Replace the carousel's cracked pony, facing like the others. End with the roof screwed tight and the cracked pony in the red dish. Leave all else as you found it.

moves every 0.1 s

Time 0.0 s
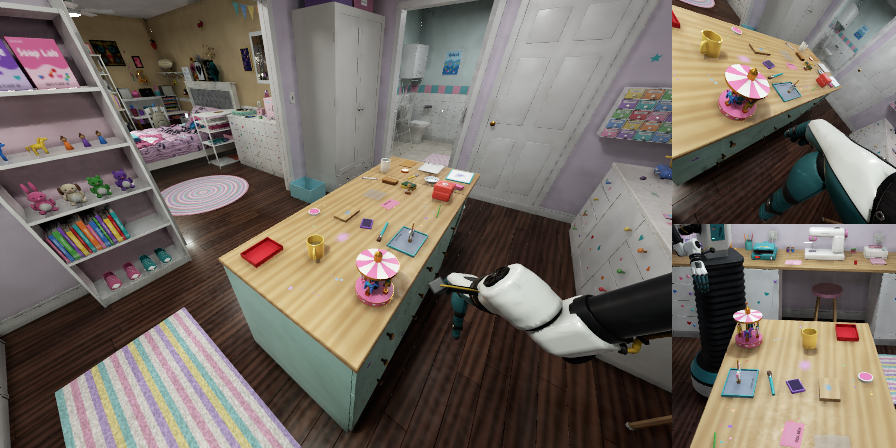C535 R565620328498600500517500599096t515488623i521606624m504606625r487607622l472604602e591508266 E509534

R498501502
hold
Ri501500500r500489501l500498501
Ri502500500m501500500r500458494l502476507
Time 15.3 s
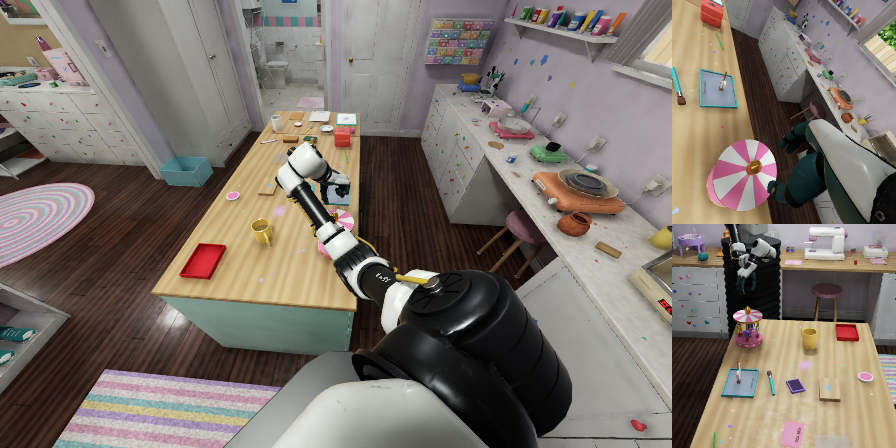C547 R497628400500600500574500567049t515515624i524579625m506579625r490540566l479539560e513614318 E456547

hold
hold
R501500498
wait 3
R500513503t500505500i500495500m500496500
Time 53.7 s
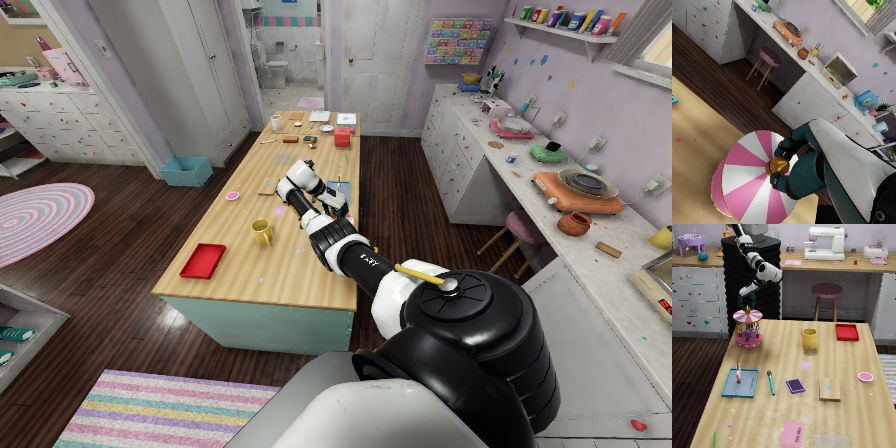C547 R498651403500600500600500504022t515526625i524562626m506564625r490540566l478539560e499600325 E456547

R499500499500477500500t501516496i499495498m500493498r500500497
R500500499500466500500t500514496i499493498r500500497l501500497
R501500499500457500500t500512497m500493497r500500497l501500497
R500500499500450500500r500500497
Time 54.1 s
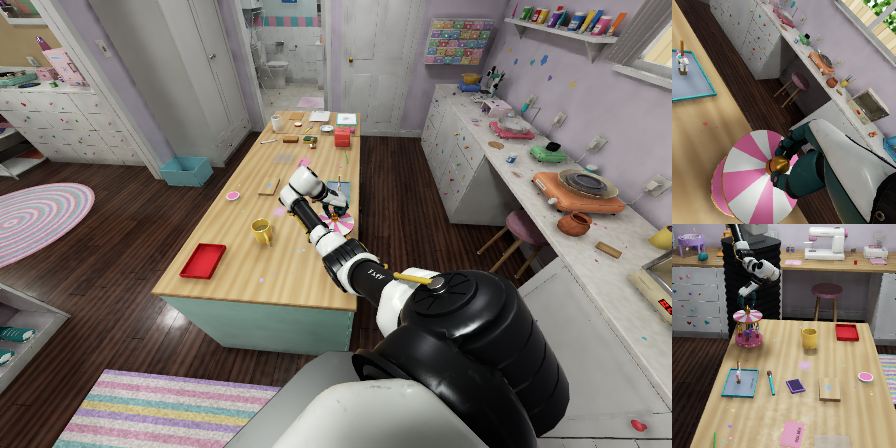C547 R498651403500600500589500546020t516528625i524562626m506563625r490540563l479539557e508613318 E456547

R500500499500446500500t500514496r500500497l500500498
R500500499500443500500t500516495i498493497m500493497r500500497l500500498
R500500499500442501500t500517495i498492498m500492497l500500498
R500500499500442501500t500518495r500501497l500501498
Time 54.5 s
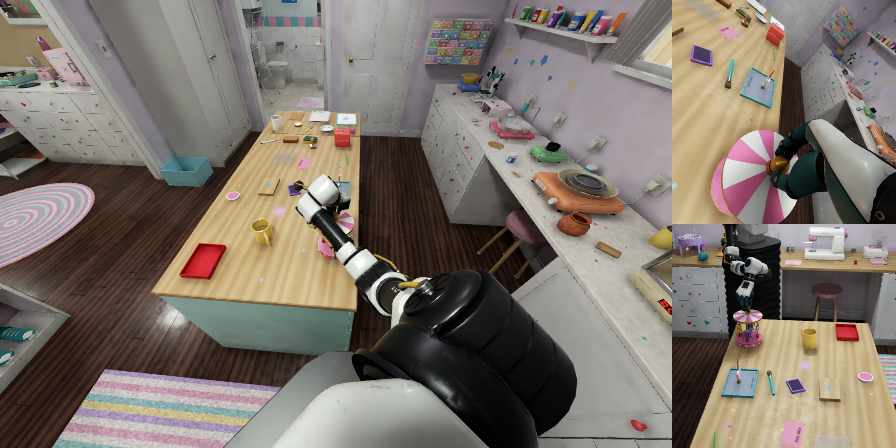C547 R498651403500600499529501596019t516528624i524562625m507563625r490540559l479540554e529622311 E456547

R500500499500444501500i499492498l500501498
R500500499500443501500
R500500499500446501500
R500500499500450501500r500501499l500501499
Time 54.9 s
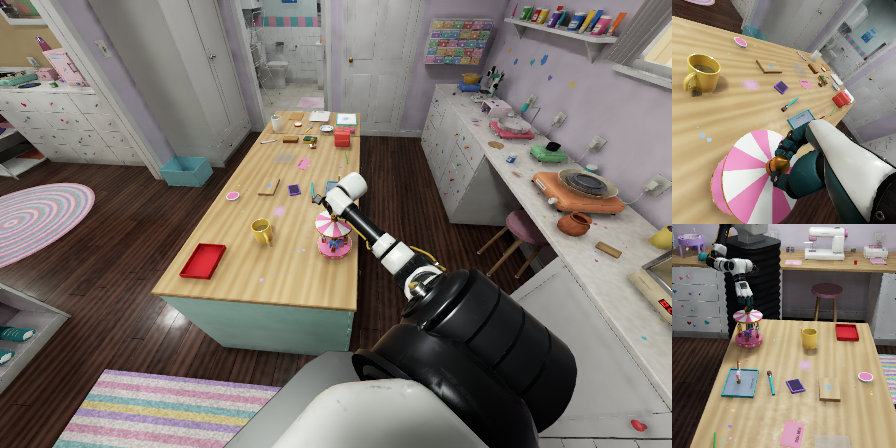C547 R498651403501600500452501588019t516529625i524562626m507563625r490541557l478541552e549616314 E456547

R500500500500454501500
R500500500499455501500
R500500500499456501500m499491496r499502499
R500500500499457501500
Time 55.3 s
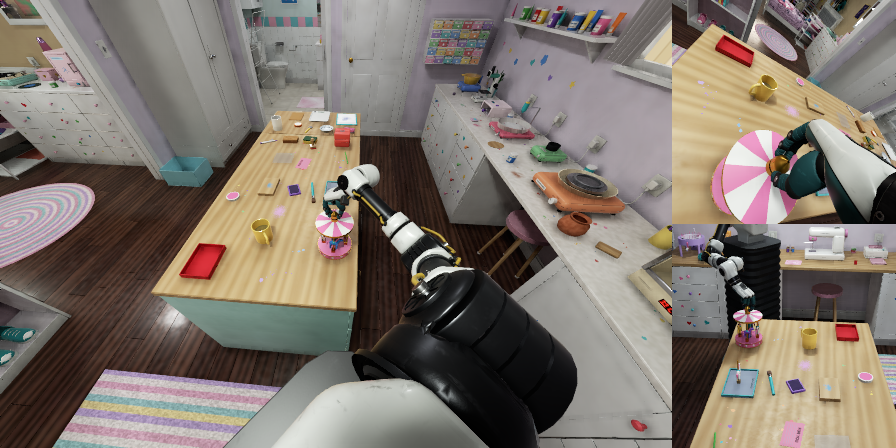C547 R498651403501600500409501541019t515528625i524562626m507563625r490542556l478542551e551608322 E456547

R500500500499459501500
R500500500499460500500
R499499499499468500500
R499499499499483500500
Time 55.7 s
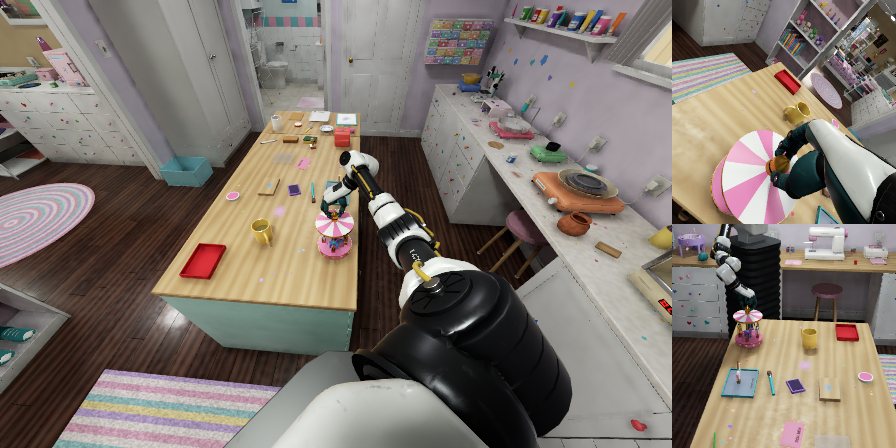C547 R498651403501600500401501488019t516528625i524562626m506563625r490543556l478542551e537600331 E456547

hold
Rt498517495
hold
R499500499500501500500t499511497i499495498m500494498
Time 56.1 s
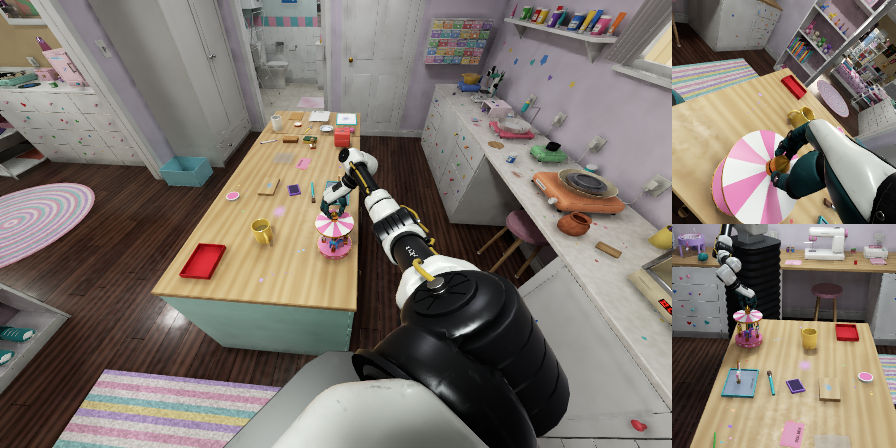C547 R498651403501600500401501484019t515528625i524562626m506563625r490543556l478542551e535599332 E456547

R499500499500502500500t500504499i500498499m500498499
R499499499500503500500t501499500i500501500m500501500
R499500500500506500500t501497500i500504500m500503500
R500500500500510500500t500496500i500505500m500505500
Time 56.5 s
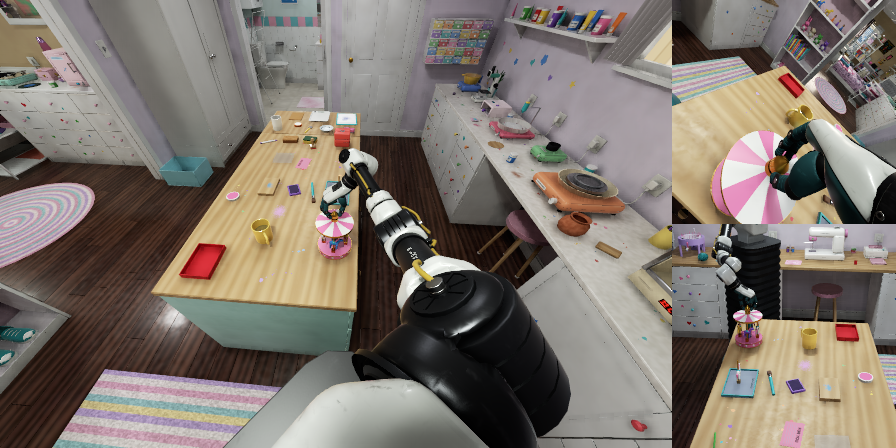C547 R498651403501600500401501488023t516525625i524564625m506564625r490543556l478542551e536600331 E456547

R500501499500523500500t499495500i500508500m500506500r500498504l500499501
R501501499500537500500t499498500i500505500l501498505
R500501498500544500500r500498507l500499504
R499500498501545501500t500501500r500500504l500499503
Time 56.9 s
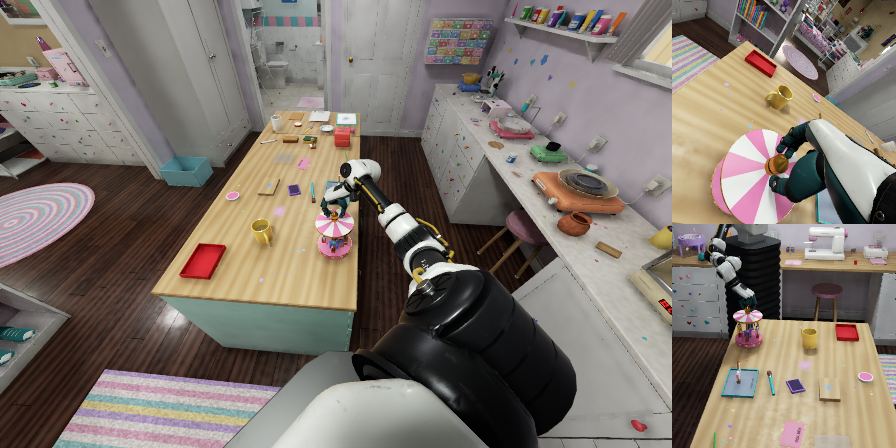C547 R498651403501600499406501533033t515522625i524570625m506570625r490541561l478540555e549607324 E456547

R498500498501544501500t500507500i499495500m500496500r500499506l501499505
R499500499500545500500m500495500l501499504
R499501499500545500500t500507500i500495500m500495500
R499501499500537500500t500501499i500495500m500495500
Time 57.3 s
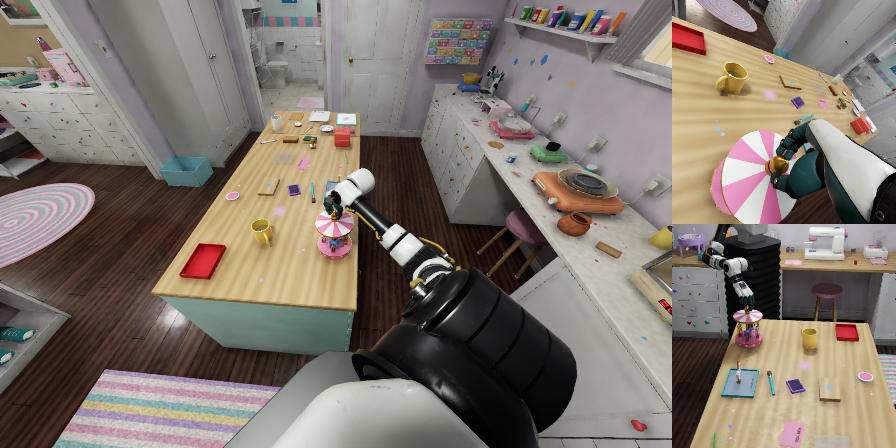C547 R498651403500600499443501582024t514527625i524566625m506566625r490540566l479539559e551614315 E456547

Ri500495500m500495500
R500501500500504499500t501505499i500499500m500499500
R500501500500498499500t501512497i499497498m500497498r500501498l500500499
R500501499500489500500t502519495i499495498m500495497r500500497l501500497
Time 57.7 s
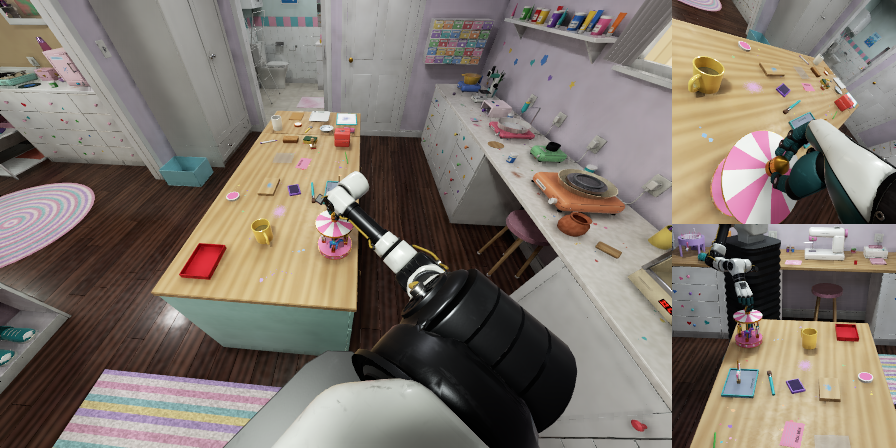C547 R498651403500600500456500590021t515527624i524564625m506564625r490540566l478539559e549617313 E456547

R500501499500474500500t502520494i499492497m500493496
R500501500500461500500m500493497r500500497l501501497
R499500500500457500500t501518495r500500497l501501497
R499500500500456500500r500500497
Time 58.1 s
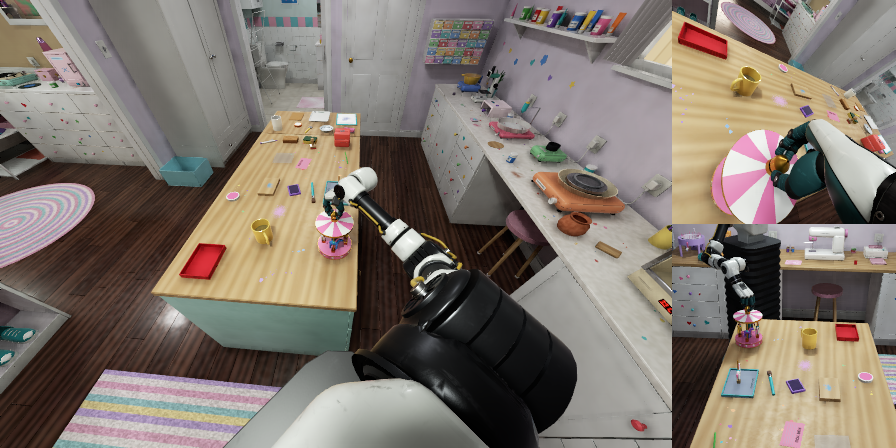C547 R498651403501600500420501561019t516529624i524564625m506564624r490540562l479540555e553610319 E456547

R499500500500455500500i498492498r500500497l500500498
R499500500500456501500
R499500500500458501500t500518495r500501497l500500498
R498500499500463501500
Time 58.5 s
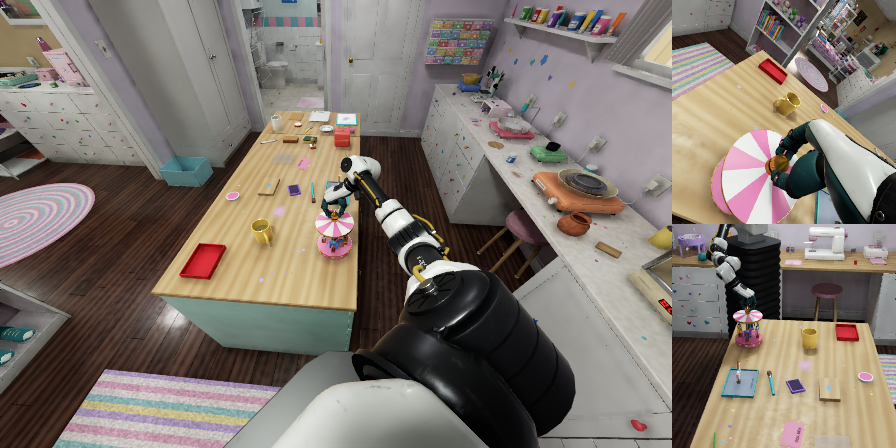C547 R498651403501600500401501511019t516530624i524565625m506564625r490540559l479540553e542603329 E456547

R498498498500478500500
R498497498500491500500t499517495r500501498l500501499
R499496498
R498496499
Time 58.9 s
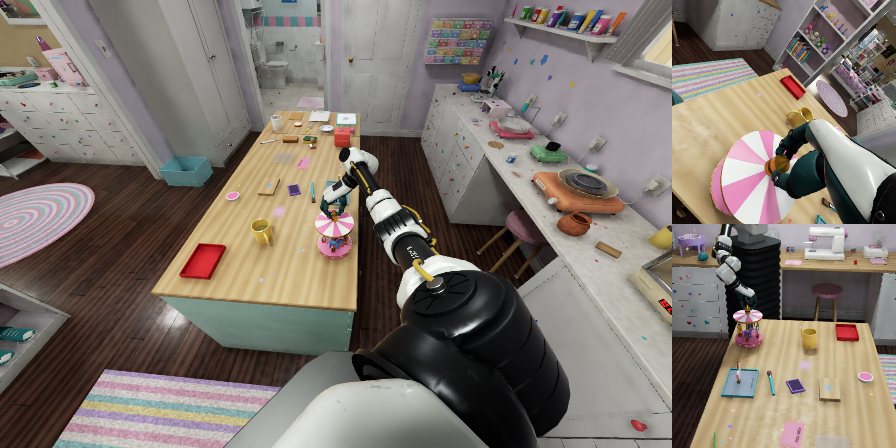C547 R498650403500600500401500484019t514530624i524564625m506564625r490541557l478541551e535599332 E456547

R499498499r500502499l500501499
hold
hold
hold
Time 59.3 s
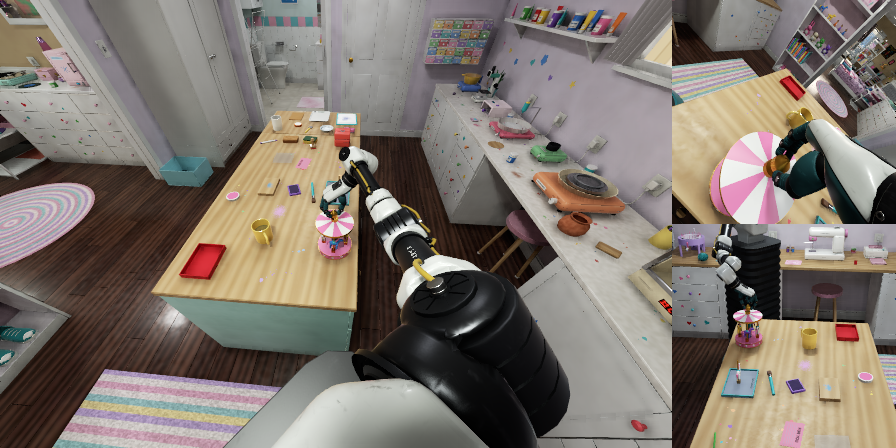C547 R498650403500600500401500484019t514530624i524564625m506564625r490543556l478542550e535599332 E456547

R500490494500504500500
R500482487500508500500
R502484477500511500500
R501492469500512500500t503517495i499491497
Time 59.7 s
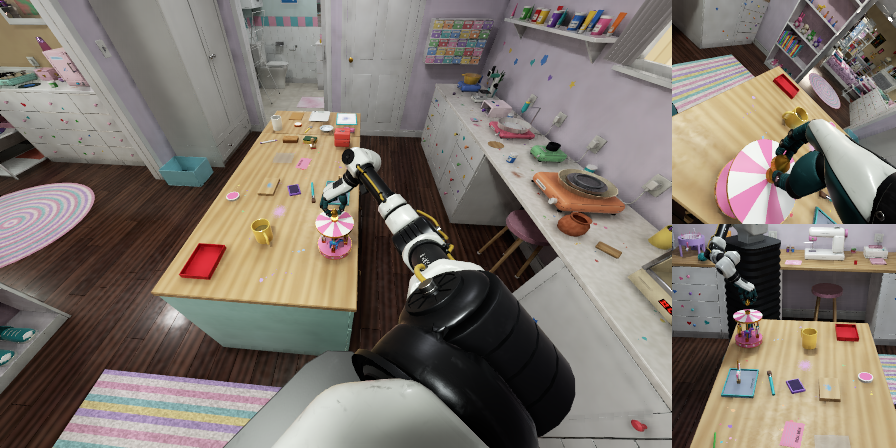C547 R498644397501600501400501496019t514530624i524564625m506564625r490543556l478542550e547602328 E456547

R500499464499514500500
R499506460499516500500
R500515457500518501500
R499525458500519501500
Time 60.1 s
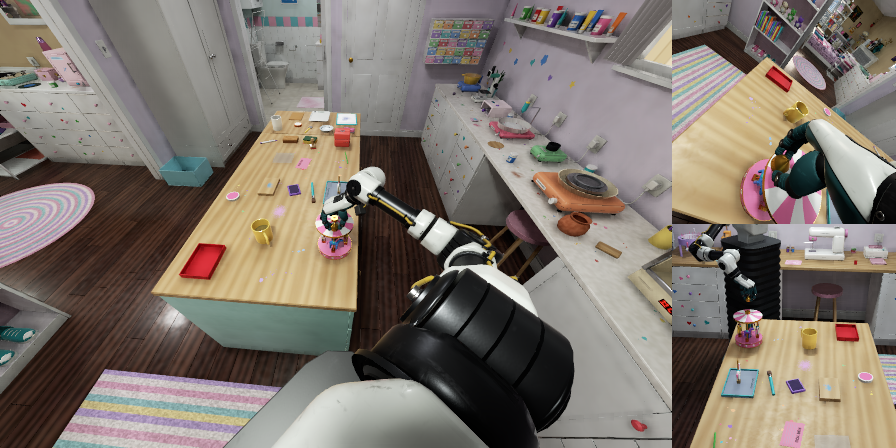C547 R498648381501600501402501519019t514530624i524564625m506564625r490543556l478542550e569601317 E456547

R499533462499519501500
R499539469499520501500
R499542475500520500500
R499545481500520500500
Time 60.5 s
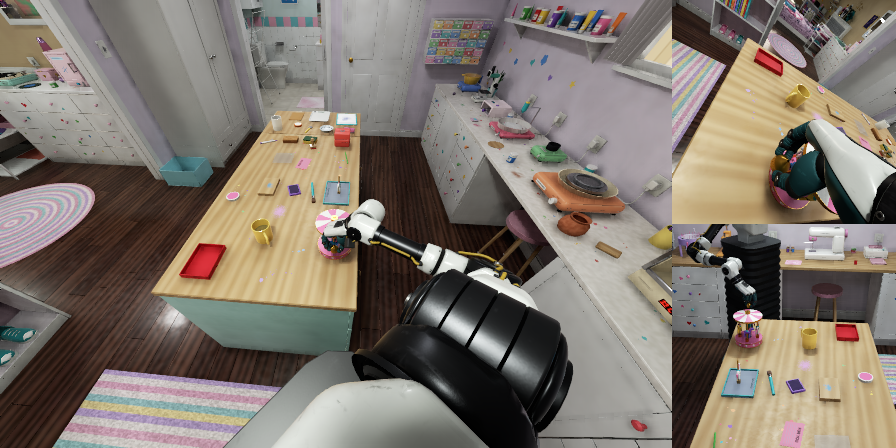C547 R498663369500600500411500546019t514530624i524564625m506564625r490543556l478542550e576608304 E456547

R499547485500519500500
R500549489500519500500
R500549492500519499500
R500547495500519499500
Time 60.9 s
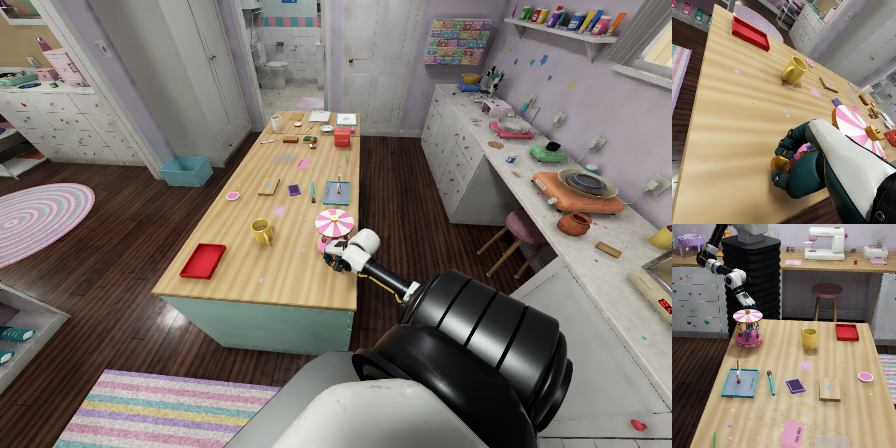C547 R498683365500600499427500568019t515530624i524564625m506564625r490543556l478542550e566623288 E456547

R499544497501517500500
R499536498501511500500
R499526499501505499500
R499518500
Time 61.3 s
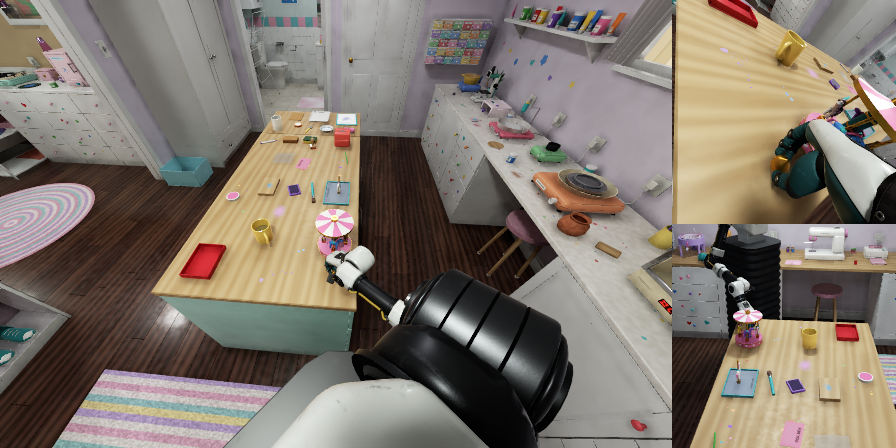C547 R498696364500600500437500577019t515530624i524564625m506564625r490543556l478542550e557630281 E456547

R499513500
R499507500500500500500
hold
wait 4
R500501501
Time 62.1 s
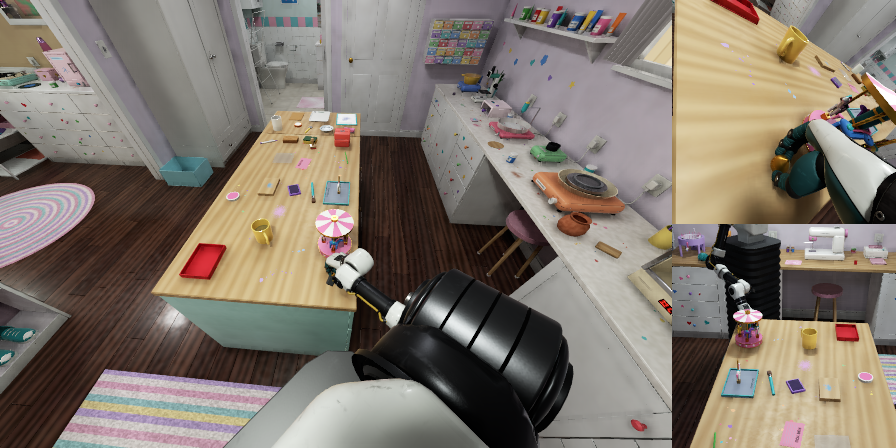C547 R498698364500600500437500577019t514530624i524564625m506564625r490543556l478542550e555631281 E456547

hold
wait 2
Rt502511497i499494498m500495498
Rt500503500i500499500m500499500
Rt500498500i500502500m500502500
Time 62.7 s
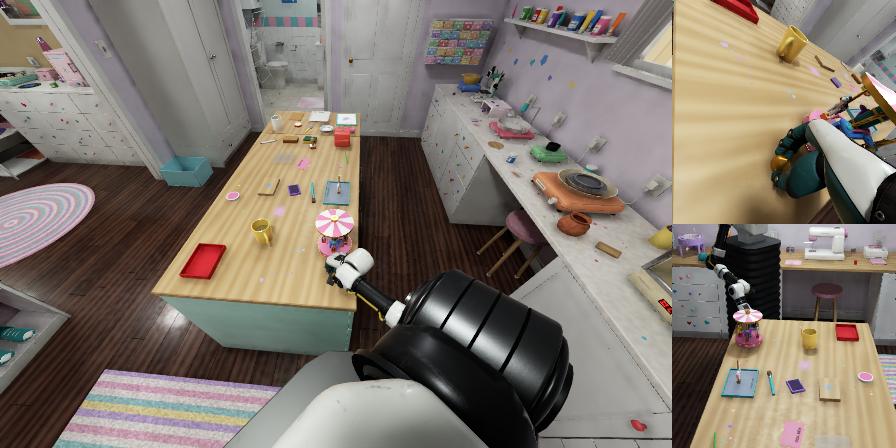C547 R498698365500600500437500577021t515529625i525565625m506565625r490543556l478542550e555631281 E456547

Rt500497500i500503500m500504500
Rt500493500i500506500m500506500r500499501l500500501
Rt500493500i499506500m500506500r500498504l500499503
Rt500493500i499504500m500503500l501497504
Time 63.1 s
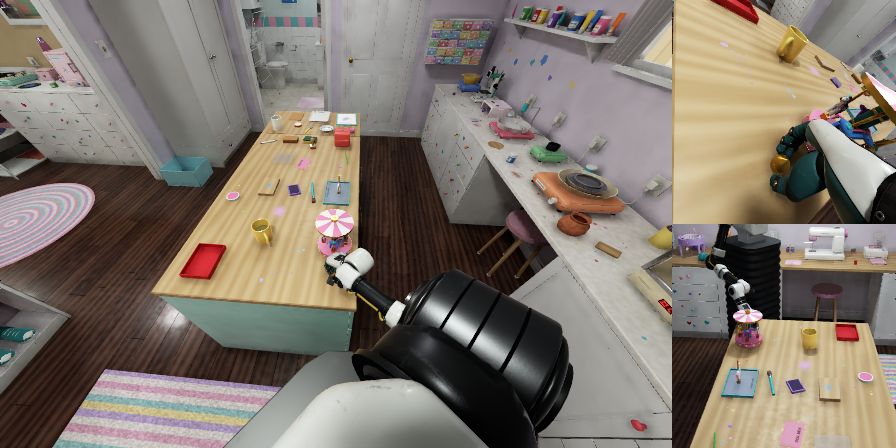C547 R498698365500600500437500577032t514523625i524570625m506571625r490542557l478541552e555631281 E456547

Rr500498506l500499504
R499497499t501492500i500507500m500507500r500500504l500499502
R499485499t501489500i500512500m500513500r500500502l500500502
R499474500i500511500m500511500r500500502
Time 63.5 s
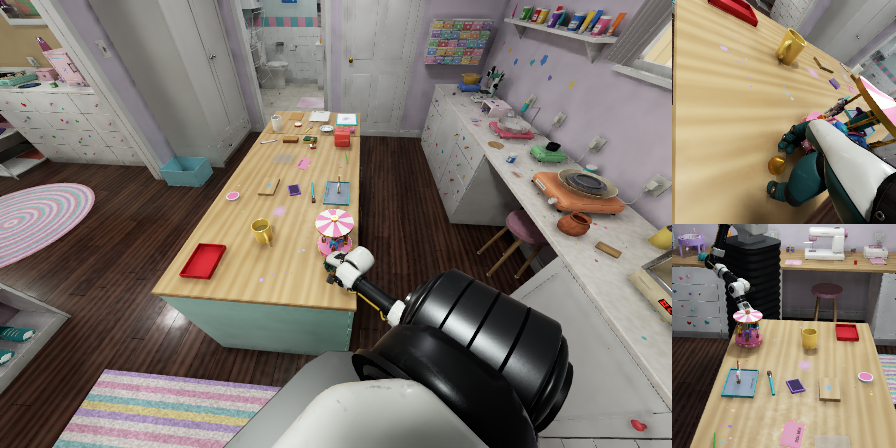C547 R498694365500600500437500577053t515512625i524581625m506581625r490541563l478539556e556630281 E456547

R500472500t500495500r500499503l501500502
R500477499r500500502
R499488499r500500502l501500502
Rl500500502
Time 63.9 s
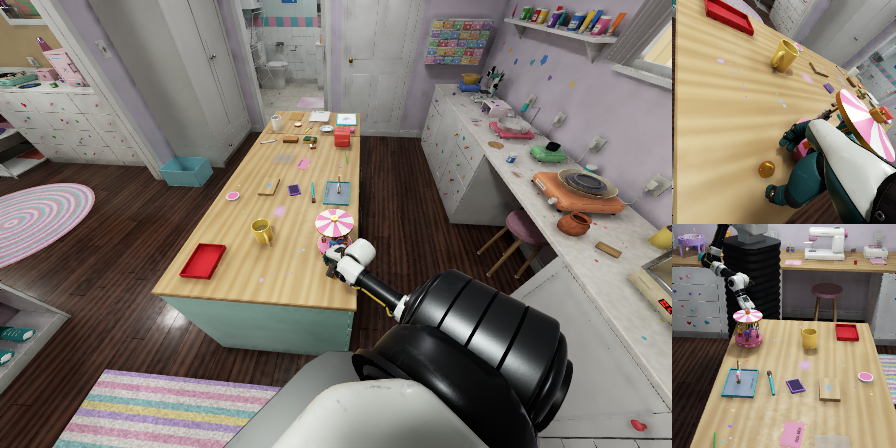C547 R498686365500600500437500577060t515509625i524584625m506584625r490540565l479539558e561628282 E456547

hold
Rl500500501
hold
Rt500499500i499502500m500498500
Rt500493500i497508501m499485494
Rt500486500i495515500m498468477
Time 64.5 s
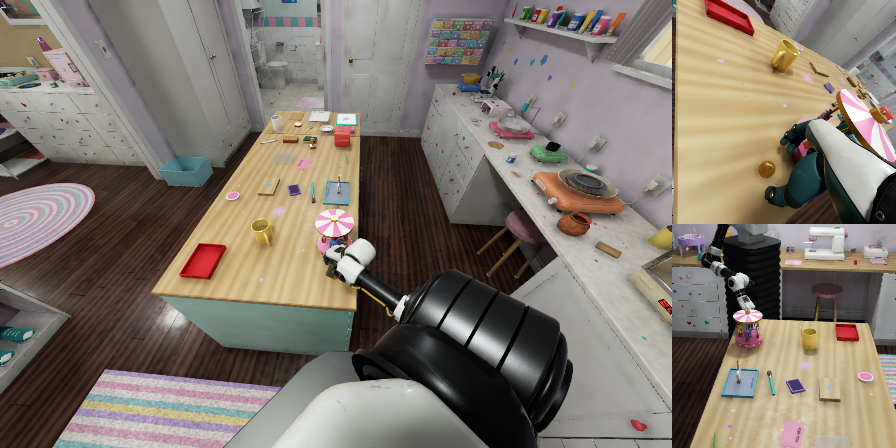C547 R498686365500600500437500577062t515505625i522590626m506574621r490540566l479539559e561628282 E456547

Rt500482499i494517499m499465460
Rt500485498i494512497m502477459
Ri496506498
Rt500497499m501499491
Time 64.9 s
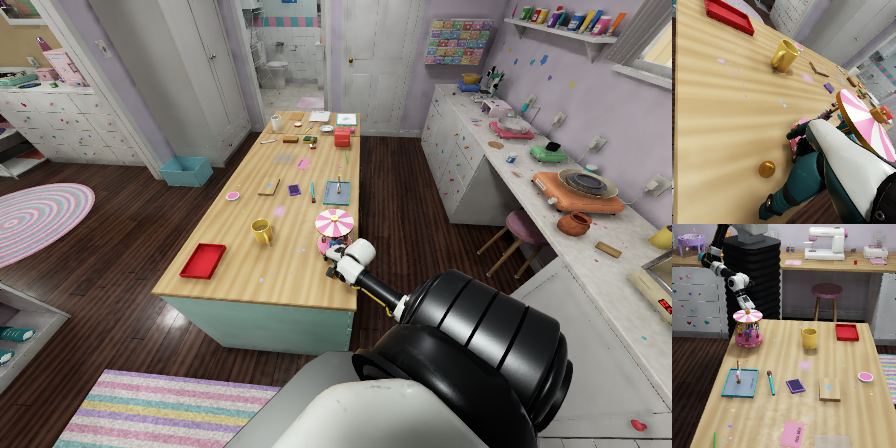C547 R498686365500600500437500577071t515488623i515605624m506543577r490540566l479539559e561628282 E456547

Ri500501500m500500496
hold
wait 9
R500493499501504502500t500515502i500485502
R500485500502508504500t500517500i500483499
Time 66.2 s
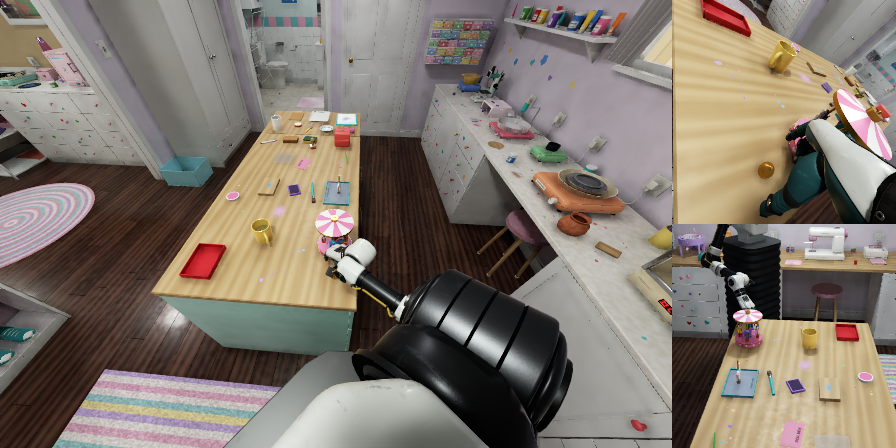C547 R498685364499600500438499578067t515491624i515602625m506544574r490540566l479539559e561628282 E456547

R501477500502511505500t500514498i500485496
R500472502502514507500t500509492i500487484
R500468503503516508500t501511484i501489485
R500467505503517508500t501510486i500497492
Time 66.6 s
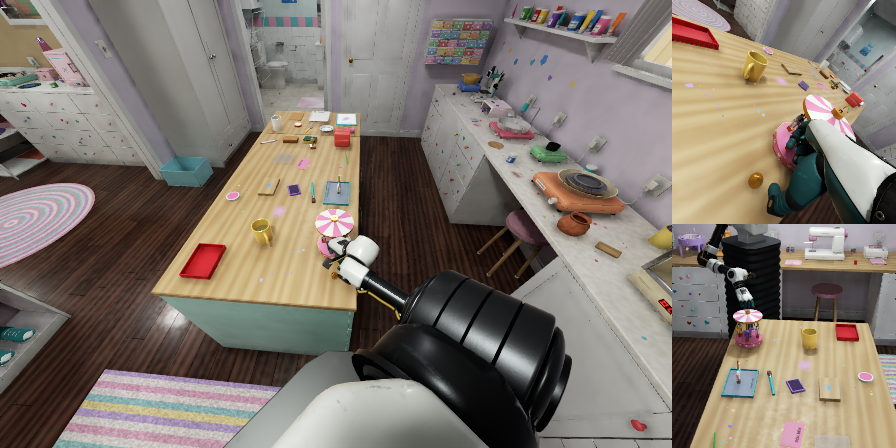C547 R498672366488599505457490590033t516513613i516578610m506544574r490540566l479539559e567626281 E456547

R500467507502517509500t500505491i501498496
R500467510501517509500t499500500i500500499
R500469513500516509500t499503501i500495498m500500499r500500499l500500499
R500471516500516510500t500502500i499500500m500500501r499500500l501500500
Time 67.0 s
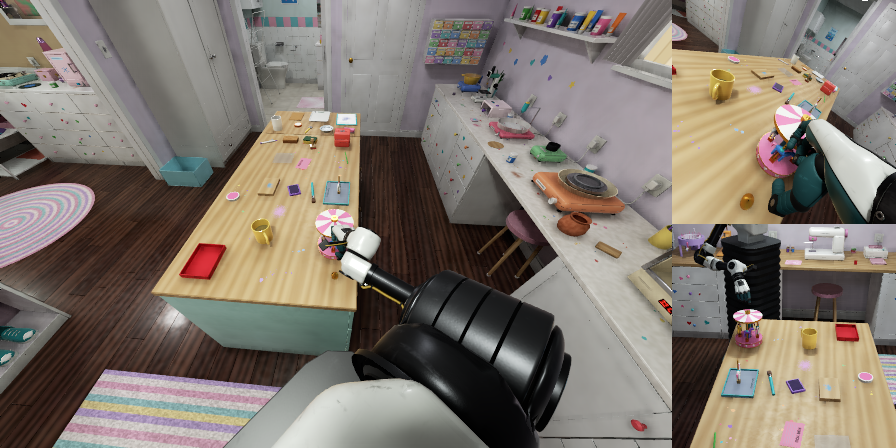C547 R498659371477597511481485597028t515516609i516576608m506544574r490540566l479539559e571622284 E456547

R500473519500516510500t501506497i501496498m500500498r500500498l500500499
R500475522500517510500t500499499i500499499m500500501r500500501l500500501
R499478526499516510500t500502500i501495499m500500498r500500499l500500499
R499482528499516510500t500498499i499502501m500500501r500500501l500500501
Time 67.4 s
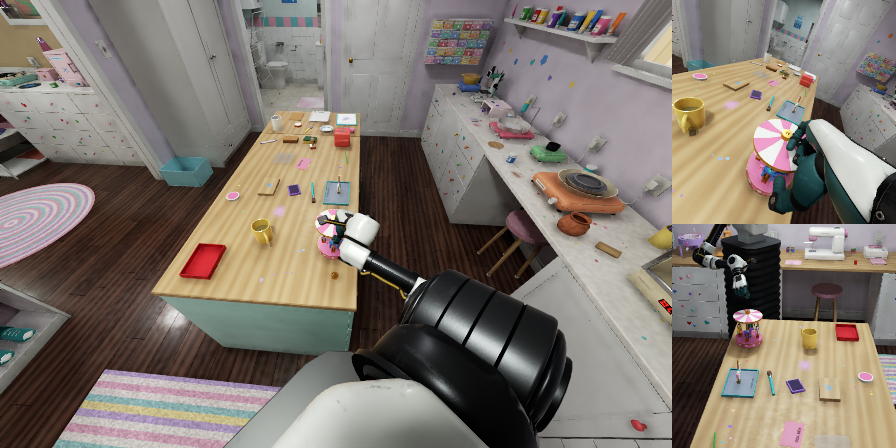C547 R498648381466593516506485599024t516519608i517573607m506544573r490540565l479539559e571619292 E456547

R499487531498516511500
R499490532498516511500
R499496533497515511500i500501500
R499500533497515511500
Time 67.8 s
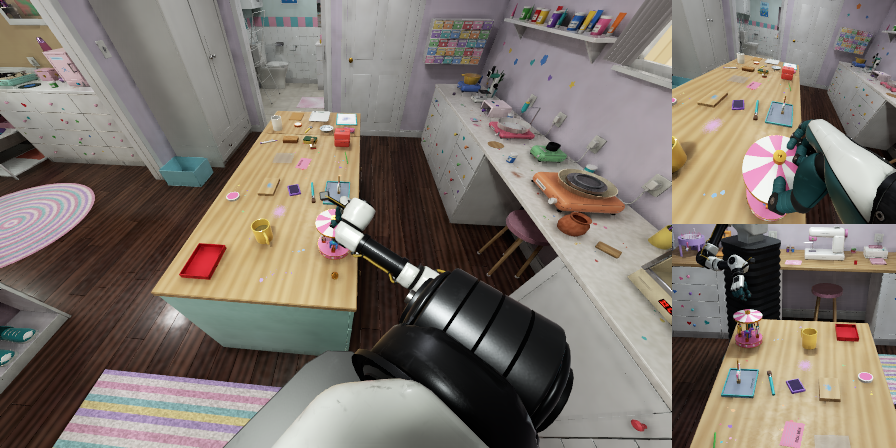C547 R498645394456587521530492595027t516517606i516576608m506544574r490540566l478539560e565620299 E456547

R499506530497513511500
R499511525497512510500
R499517516498509507500
R499518506
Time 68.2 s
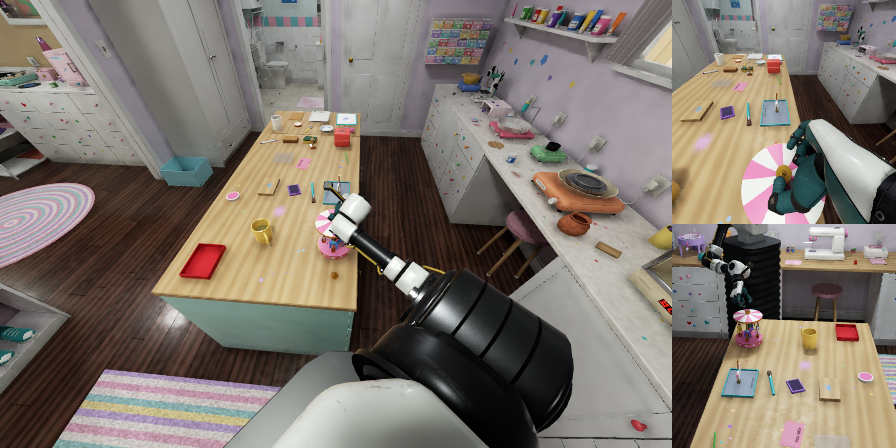C547 R497650404449582525544500590027t516517606i516576608m506544574r490540566l478539560e556622302 E456547

R500513500500502501500
R500505499
hold
hold
R499507499t500502500i500498500
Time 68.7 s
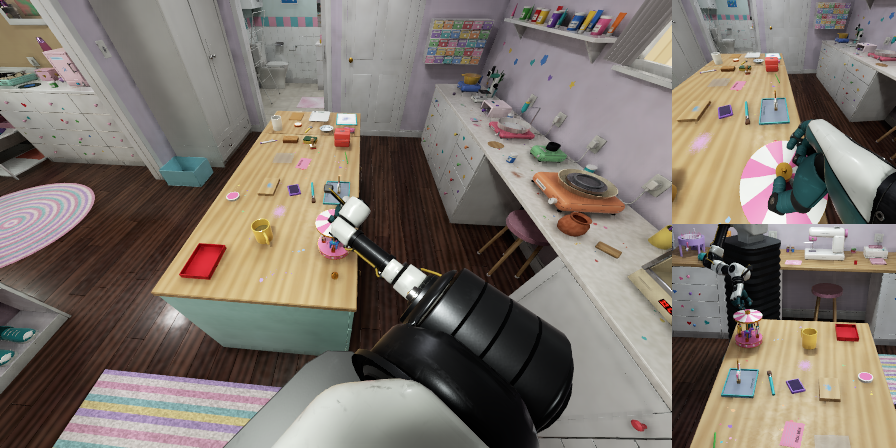C547 R497652404449582525545501589027t516517606i516576608m506544574r490540566l478539560e555623302 E456547

R498514499501499500500
R499517499t500503500i500496500
R499515499
R500513499t501505499i501495498m500500498r500500498l501500498
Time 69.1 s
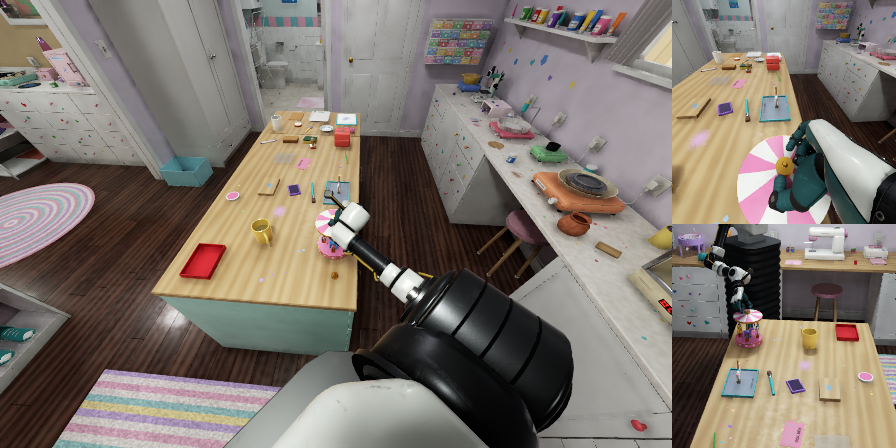C547 R497657404448582525544500590023t516520606i517572608m506544574r490540566l478539560e553624300 E456547

R499510500t501500500i500499500m500500501r499500500l501500500
R500506500t500503499i500496499m500500499r500500499l500500499
Rt500501500i500500501m500500501r500500501l500500501
Rt500502500i500497500
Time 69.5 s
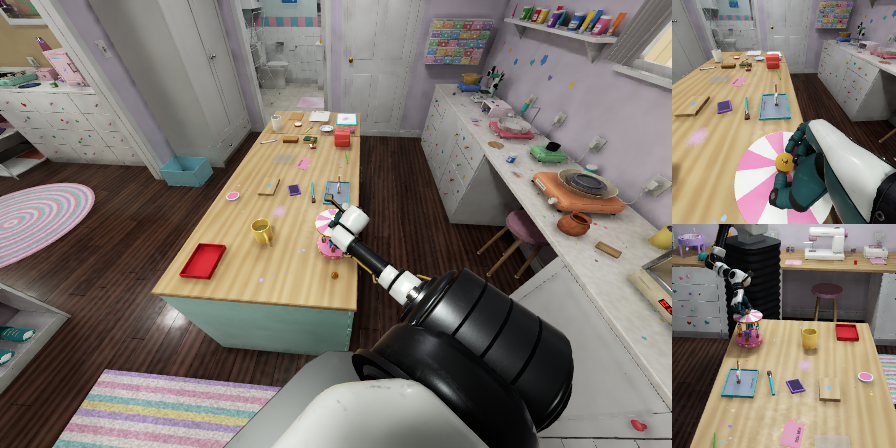C547 R497660404448582526544500590018t517523606i517569607m506544573r490540565l479539559e552625299 E456547

Rt501505499i501494498m500500497r500500497l500500498
Rt501504501i501496501m500500501r500500501l500500501
Rt500502501i500496501m500500501r500500501l500500501
Rt500501500i500499500
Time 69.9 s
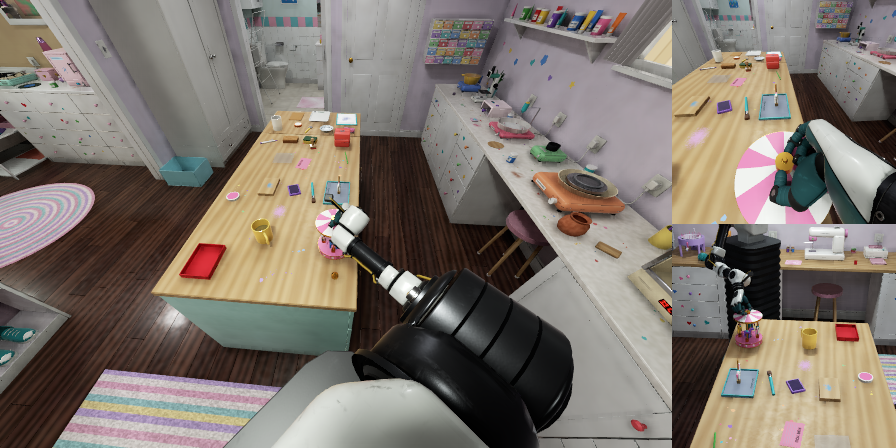C547 R497660404448582526544500590014t517526607i518565608m506543574r490540566l478539559e552625299 E456547

R499501499t500505498i500496497m500500498r500501498l501500498
Rt501509497i502492496m500500497r500500497
Rt501509497m500500497r500500497l501500497
Rm500500497r500500497l501500497
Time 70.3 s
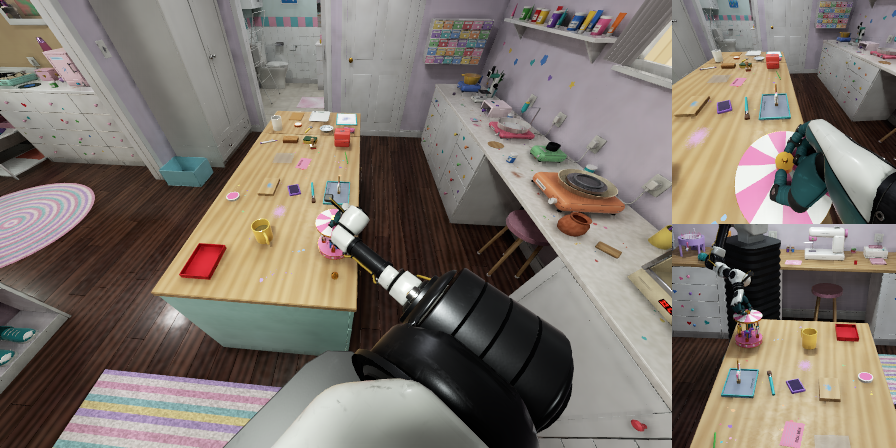C547 R497660404448582526544500590012t518527606i518565607m506544571r490540563l479539557e552625299 E456547

Rt500505498i500495498m500500497r500500497
Rt500504498i500495499m500500497r500500497l500500498
Rm500500497r500500497l500500498
Rt499504498m500500497l500500498
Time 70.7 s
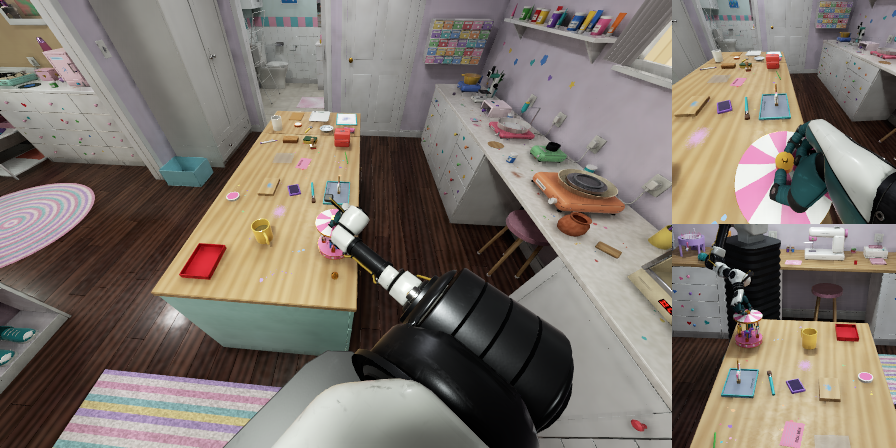C547 R497660404448582526544500590012t518527607i518565607m506544567r490540560l479539554e552625299 E456547

R499495500m500500497r500501497l500501498
R499485500
R500476500i501495498m500501498l500501499
R500473500t500505497i501494497r499501499l500501499
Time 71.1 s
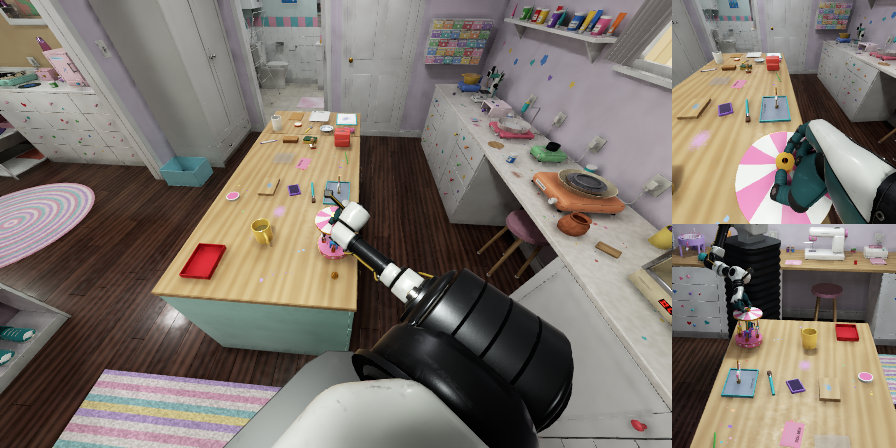C547 R497654404448582526544500590012t517527607i518565608m506544564r490541557l479540552e554624301 E456547

R493473498t500506497i501493497
R482473496t500507497i501492497m500501499r499501499l500501499
R467480493t500506497i501493497r500501499
R454490491t500505497i501494497r500502499
